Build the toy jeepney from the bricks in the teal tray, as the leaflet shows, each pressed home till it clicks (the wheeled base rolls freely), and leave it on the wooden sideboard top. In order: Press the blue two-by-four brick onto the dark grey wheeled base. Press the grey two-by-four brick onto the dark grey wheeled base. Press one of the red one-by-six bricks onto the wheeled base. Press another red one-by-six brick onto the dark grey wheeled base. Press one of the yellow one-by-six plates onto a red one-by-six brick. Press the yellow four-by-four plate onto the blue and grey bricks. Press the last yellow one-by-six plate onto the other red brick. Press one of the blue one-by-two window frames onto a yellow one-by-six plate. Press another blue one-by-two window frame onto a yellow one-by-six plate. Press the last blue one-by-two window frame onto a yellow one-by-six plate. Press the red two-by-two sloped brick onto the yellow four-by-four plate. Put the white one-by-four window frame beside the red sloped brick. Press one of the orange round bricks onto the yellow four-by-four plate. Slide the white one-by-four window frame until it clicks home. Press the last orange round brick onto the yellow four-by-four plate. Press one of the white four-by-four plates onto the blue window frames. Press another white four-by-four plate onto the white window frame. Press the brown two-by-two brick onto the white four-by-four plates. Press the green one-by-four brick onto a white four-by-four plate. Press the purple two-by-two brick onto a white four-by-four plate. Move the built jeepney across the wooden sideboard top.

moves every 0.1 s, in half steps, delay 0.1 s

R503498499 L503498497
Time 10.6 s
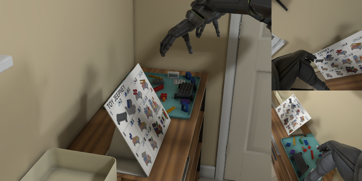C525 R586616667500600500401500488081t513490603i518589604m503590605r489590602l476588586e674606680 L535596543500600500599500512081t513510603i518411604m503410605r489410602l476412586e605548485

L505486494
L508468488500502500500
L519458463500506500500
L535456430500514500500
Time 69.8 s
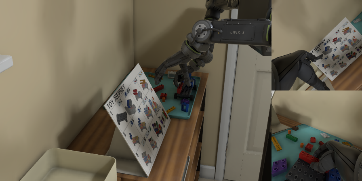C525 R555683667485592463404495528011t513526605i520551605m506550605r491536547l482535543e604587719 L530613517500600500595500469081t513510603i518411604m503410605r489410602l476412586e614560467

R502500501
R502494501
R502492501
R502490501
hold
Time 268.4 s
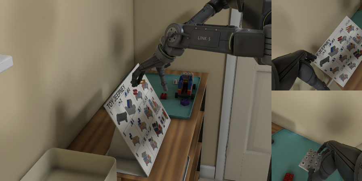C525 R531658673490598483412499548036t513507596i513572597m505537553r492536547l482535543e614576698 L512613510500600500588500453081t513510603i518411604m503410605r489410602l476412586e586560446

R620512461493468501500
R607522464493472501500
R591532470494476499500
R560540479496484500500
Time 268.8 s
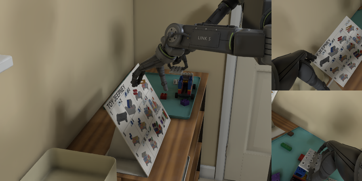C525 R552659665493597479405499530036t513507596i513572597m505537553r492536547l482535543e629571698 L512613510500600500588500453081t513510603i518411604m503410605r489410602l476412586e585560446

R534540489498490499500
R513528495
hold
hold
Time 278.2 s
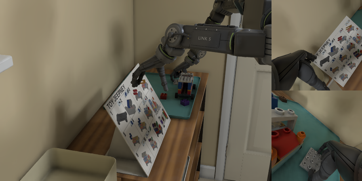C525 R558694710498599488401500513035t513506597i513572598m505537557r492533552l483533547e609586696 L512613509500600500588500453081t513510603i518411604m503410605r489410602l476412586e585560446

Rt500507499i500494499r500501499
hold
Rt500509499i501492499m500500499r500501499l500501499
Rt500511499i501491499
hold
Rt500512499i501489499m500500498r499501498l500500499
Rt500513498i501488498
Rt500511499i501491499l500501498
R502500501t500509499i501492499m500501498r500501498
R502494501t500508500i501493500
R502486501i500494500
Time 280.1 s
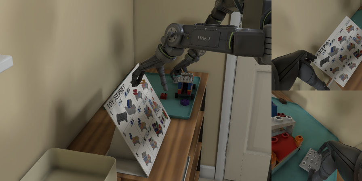C525 R558691710499599488401500513036t513506596i513572597m505538553r491536547l482535543e612583696 L512613510500600500588500453081t513510603i518411604m503410605r489410602l476412586e585560446

Rt500511499i501489498
R501488498i501488498m500500499r499500500
R501474498r500500499
R501452498t501512499
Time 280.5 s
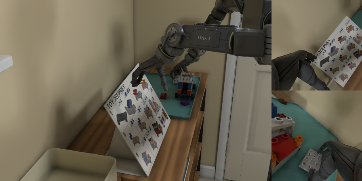C525 R558690710499599488401500513036t513506596i513572597m505538553r491536548l482535543e612583697 L512613510500600500588500453081t513510603i518411604m503410605r489410602l476412586e586560446

R503432497499502502500
R504418491497502501500
R508406482497502501500
R508400468496504500500
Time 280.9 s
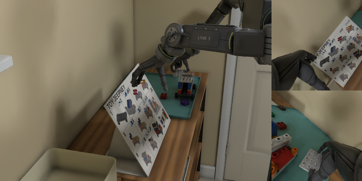C525 R558678709498599487401500513036t513506596i513572597m505538553r492536547l482535543e621576698 L512613510500600500588500453081t513510603i518411604m503410605r489410602l476412586e585560446

R511408448495504502500
R512426422492506503500
R515456401488506501500
R519482392487508500500
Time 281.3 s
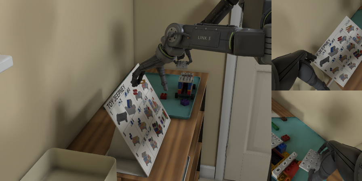C525 R560663699497599484401499517036t513506596i513572597m505538553r492536547l482535543e631565697 L512613510500600500588500453081t513510603i518411604m503410605r489410602l476412586e585560446

R521500397488508501500
R520512414490506502500
R514520442492504503500
R506526468e503528503
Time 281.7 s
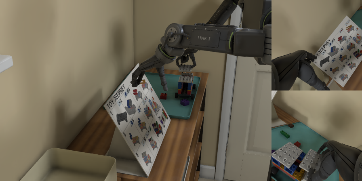C525 R563664682495597478402500522036t513506596i513572597m505538553r492536547l482535543e633562697 L512613510500600500588500453081t513510603i518411604m503410605r489410602l476412586e585560446

R502518486e504522502
hold
R503502499
hold
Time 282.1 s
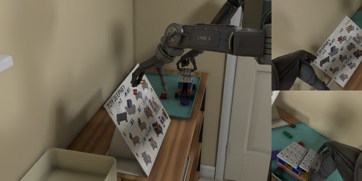C525 R563667679494597477402500522036t513506596i513572597m505538553r492536547l482535543e634567697 L512613510500600500588500453081t513510603i518411604m503410605r489410602l476412586e585560446

hold
R504500500495500502500
R504504502488498503500
R505506503483498503500
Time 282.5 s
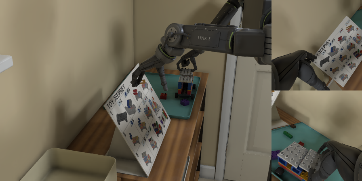C525 R563667679494597475402499522036t513506596i513572597m505538553r492536547l482535543e634567697 L512613510500600500588500453081t513510603i518411604m503410605r489410602l476412586e585560446

R507506503479498503500
R508506502480498504500
R504506500485498504500
R503506497
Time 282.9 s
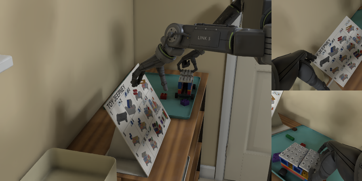C525 R564668679492593464402500521036t513506596i513572597m505538553r492536547l482535543e639572696 L512613510500600500588500453081t513510603i518411604m503410605r489410602l476412586e585560446

R502504496
R502502496
R502502496
R503502499
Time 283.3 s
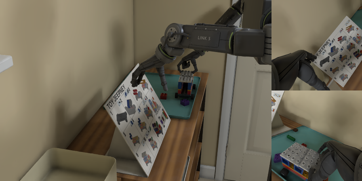C525 R564669679492592462402500520036t513506596i513572597m505538553r492536547l482535543e641575695 L512613510500600500588500453081t513510603i518411604m503410605r489410602l476412586e585560446

R503502499
R503504499
hold
Rt499512499
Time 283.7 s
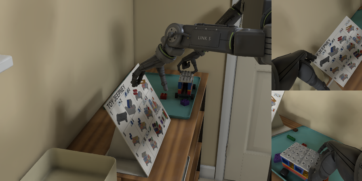C525 R564669678491592462402499520036t514506596i513572597m505538553r492536547l482535543e641575695 L512613510500600500588500453081t513510603i518411604m503410605r489410602l476412586e585560446

R502504501498500499500
hold
hold
hold
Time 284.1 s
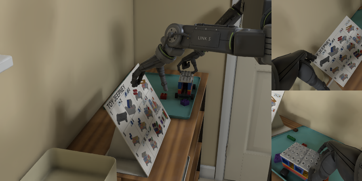C525 R564669678492592461402500520036t514506596i513572596m505538553r492536547l482535543e641575695 L512613509500600500588500453081t513510603i518411604m503410605r489410602l476412586e585560446

hold
hold
R503498499
R503492499
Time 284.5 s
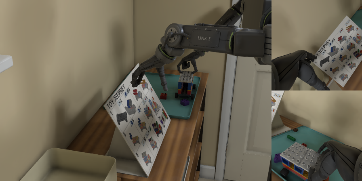C525 R564669678492592461402500520036t513507596i513572596m505538553r492536547l482535543e641576695 L512613510500600500588500453081t513510603i518411604m503410605r489410602l476412586e585560446

R503490499
R503488499
hold
hold
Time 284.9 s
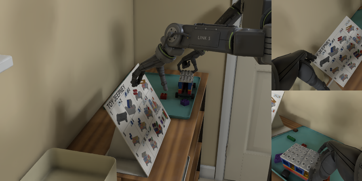C525 R564668679492592461402500520036t512507596i513572597m505538553r492536547l482535543e641574695 L512613510500600500588500453081t513510603i518411604m503410605r489410602l476412586e585560446

hold
hold
hold
R502494501
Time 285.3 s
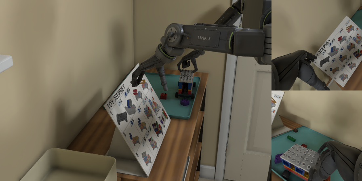C525 R564668678492592461402500520036t512507596i513572597m505538553r492536547l482535543e641574695 L512613510500600500588500453081t513510603i518411604m503410605r489410602l476412586e585560446

R502490501
R502492501
R501498498
hold
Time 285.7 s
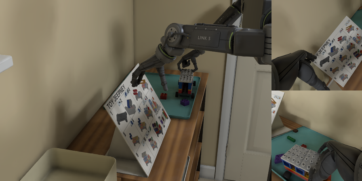C525 R564667679492592461402500520036t512507596i513572597m505538553r492536547l482535543e641573696 L512613510500600500588500453081t513510603i518411604m503410605r489410602l476412586e585560446

R501502498
hold
R503502499
R503502499
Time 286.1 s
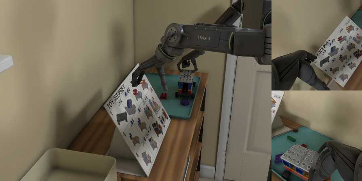C525 R564668678492592461402500520036t512507596i513572597m505538553r492536547l482535543e641574696 L512613510500600500588500453081t513510603i518411604m503410605r489410602l476412586e585560446

R503502499
hold
hold
hold
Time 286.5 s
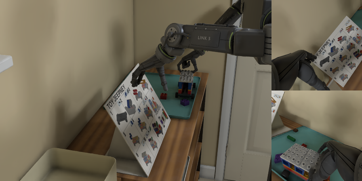C525 R564668678492592461402500520036t512507596i513572597m505538553r492536547l482535543e641574695 L512613510500600500588500453081t513510603i518411604m503410605r489410602l476412586e585560446

R500500500t502514498i502485498
R500502500i502484497
R501504498
R503506499t501515498
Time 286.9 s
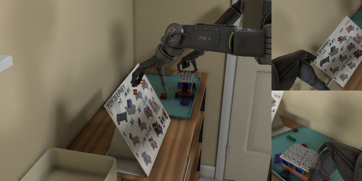C525 R564669679492592461402500520036t513506596i513572597m505538553r492536547l482535543e641575695 L512613510500600500588500453081t513510603i518411604m503410605r489410602l476412586e585560446

R503508499
R503508499
R503510499
R502514501
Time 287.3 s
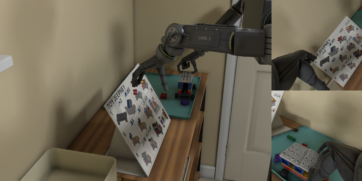C525 R564669678491592461402500520036t514506596i514572597m505538553r492536547l482535543e640576695 L512613509500600500588500453081t513510603i518411604m503410605r489410602l476412586e585560446

R504516502
R504516502e490506502
hold
hold
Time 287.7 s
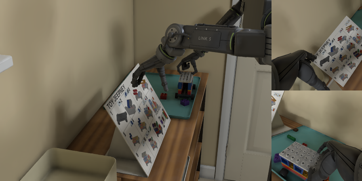C525 R564670678491592461402499520036t515506595i514572596m505538553r492536547l482535543e640577696 L512613509500600500588500453081t513510603i518411604m503410605r489410602l476412586e585560446

hold
hold
hold
R505502503t500508500i500493500
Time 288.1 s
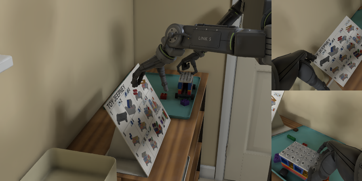C525 R564670678491592461402499520036t515506595i514572596m505538553r492536547l482535543e639576696 L512613509500600500588500453081t513510603i518411604m503410605r489410602l476412586e585560446

R505494503t500501500i500500501
R504490502t500499501i500501501
R503486499t500497502i500501502
R503474497
